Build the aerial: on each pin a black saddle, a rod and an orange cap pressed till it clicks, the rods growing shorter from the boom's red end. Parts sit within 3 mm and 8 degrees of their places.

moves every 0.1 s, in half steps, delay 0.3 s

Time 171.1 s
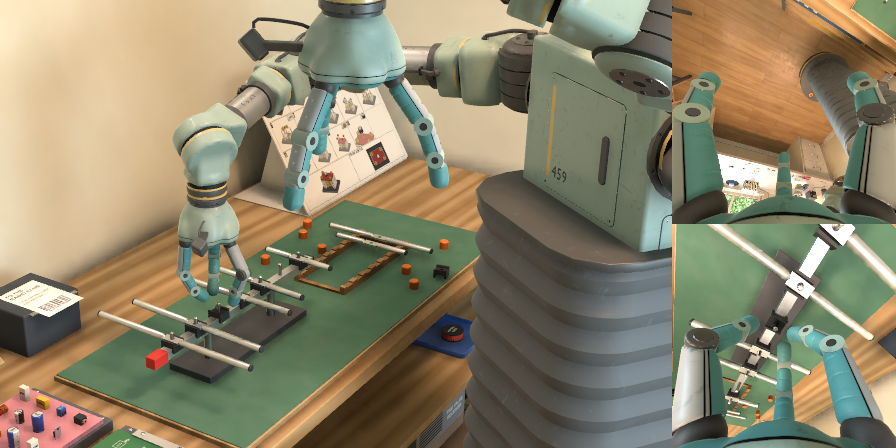C524 R456696631500600500416500554029t500460647i511507647m489507647e497622687 L506594493500600500462500592142t500582647i571459647m429459647e573559482

R569492547500552500500
R571494548500556500500
R571496548500556500500
R571496548500556500500
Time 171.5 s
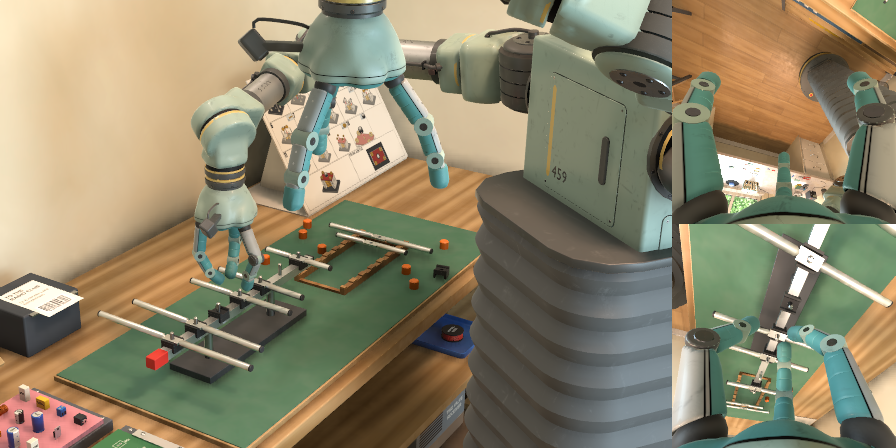C524 R463692636500600500427500568028t500461647i512507647m489507647e501620693 L506594493500600500462500592142t500582647i571459647m429459647e573559482

R571496548500556500500
R571496548500556500500
R573498547500556500500
R571498548500556500500
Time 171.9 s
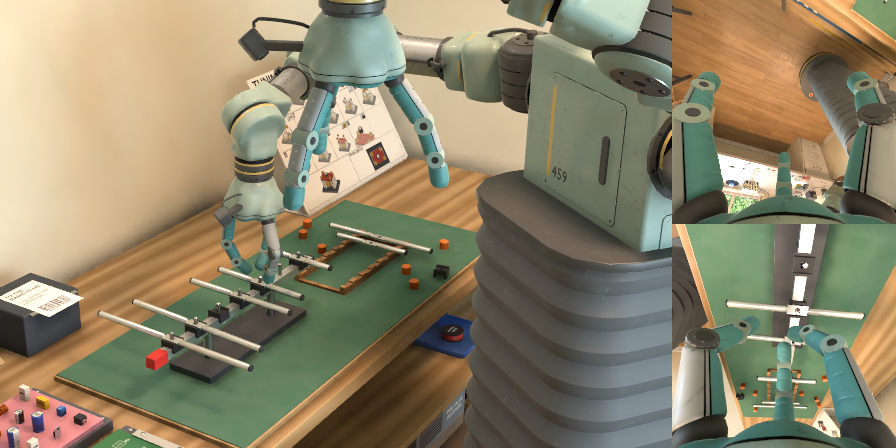C524 R474692644500600500450500586028t500461647i512507647m489507647e508620702 L506594493500600500462500592142t500582647i571459647m429459647e573559482

R571498548500556500500
R571500548499556498500
R570500546500556500500
R570502546500556500500
